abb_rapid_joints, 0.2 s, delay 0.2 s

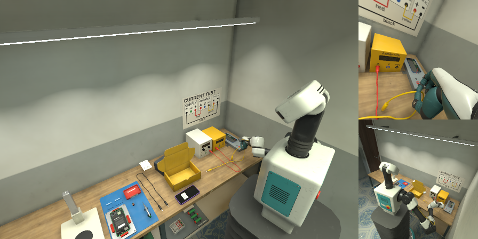R joints -25 50 111 -5 -56 91, 386 -488 116, 30 -2 -95, 61 -77 21, 0, tips 19 39 105, 19 50 107, 7 45 63, -10 43 56, -22 42 51. Torso joints 426. Base. Camera -76 586 999, 63 -60 -50, -70 -71 -4
MoveAbsJ [-25.1,49.7,110.7,-5.0,-55.7,91.3], vmax, fine, tool0;
g_MoveTo 0.0;
Set_thumb [19.0,38.9,105.4];
Set_index [19.4,50.3,107.0];
Set_middle [6.7,44.6,62.9];
Set_ring [-10.0,43.1,55.9];
Set_little [-21.6,41.5,51.0];
Set_torso [425.6];
Set_base [0.0,0.0,0.0];

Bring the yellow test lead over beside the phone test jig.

MoveAbsJ [-24.9,50.7,95.0,2.5,-40.5,90.9], vmax, fine, tool0;
g_MoveTo 0.2;
Set_thumb [19.8,56.4,94.5];
Set_index [23.7,33.4,94.2];
Set_middle [6.6,43.9,63.5];
Set_ring [-10.4,42.7,55.9];
Set_little [-21.0,40.9,51.6];
Set_base [-0.1,-0.1,0.0];
